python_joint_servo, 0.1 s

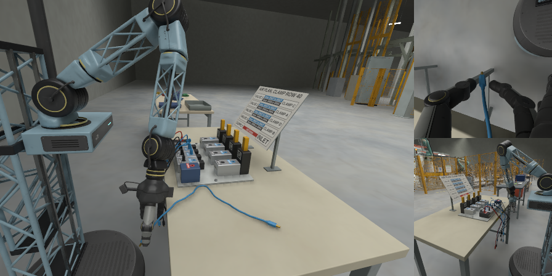R joints 5 49 -31 136 13 -3 -125, 369 -340 814, -15 -37 -91, 4 92 -38, 26, tips 0 -26 176, 30 125 156, 0 23 178, -30 124 157. Torso joints 553. Base. Camera 417 -839 1309, 24 92 -32, 97 -23 5
arm.servo_j([0.087, 0.860, -0.547, 2.372, 0.220, -0.044, -2.174])
arm.gripper.move(0.026)
arm.move_thumb(0.000, -0.026, 0.176)
arm.move_index(0.030, 0.125, 0.156)
arm.move_middle(0.000, 0.023, 0.178)
arm.move_ring(-0.030, 0.124, 0.157)
torso.move(0.553)
base.move(0.000, 0.000, 0.000)

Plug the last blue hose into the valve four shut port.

arm.servo_j([0.091, 0.860, -0.546, 2.373, 0.218, -0.047, -2.175])
arm.gripper.move(0.024)
arm.move_thumb(0.000, -0.024, 0.176)
arm.move_middle(0.000, 0.022, 0.178)
